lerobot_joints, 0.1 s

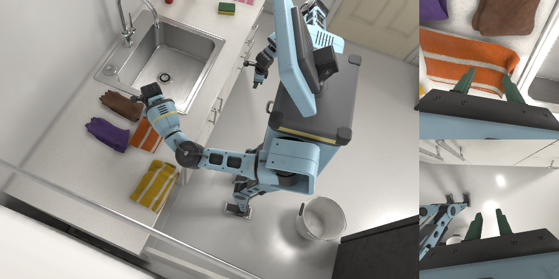R joints 15 84 -66 122 43 -48 45, 172 -414 774, 2 1 -100, 17 -99 0, 30. L joints 77 8 -70 57 64 -92 40, 558 74 949, 1 0 -100, -8 -100 0, 61. Torso joints 519. Base. Camera 199 672 2173, 7 -43 -90, -95 -31 7
{"right_j1.pos": 15.0, "right_j2.pos": 83.8, "right_j3.pos": -65.9, "right_j4.pos": 122.3, "right_j5.pos": 43.3, "right_j6.pos": -48.2, "right_j7.pos": 45.2, "right_grip.pos": 28, "left_j1.pos": 76.8, "left_j2.pos": 8.3, "left_j3.pos": -69.8, "left_j4.pos": 57.3, "left_j5.pos": 63.9, "left_j6.pos": -92.4, "left_j7.pos": 40.1, "left_grip.pos": 56, "t1.pos": 518.9, "forward.pos": 0.0, "left.pos": 0.0, "turn_left.pos": 0.0}

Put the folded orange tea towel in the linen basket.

{"right_j1.pos": 15.0, "right_j2.pos": 83.8, "right_j3.pos": -65.9, "right_j4.pos": 122.3, "right_j5.pos": 43.3, "right_j6.pos": -48.2, "right_j7.pos": 45.2, "right_grip.pos": 28, "left_j1.pos": 75.8, "left_j2.pos": 8.3, "left_j3.pos": -69.9, "left_j4.pos": 56.7, "left_j5.pos": 63.3, "left_j6.pos": -91.4, "left_j7.pos": 40.1, "left_grip.pos": 56, "t1.pos": 518.9, "forward.pos": 0.0, "left.pos": 0.0, "turn_left.pos": 0.0}
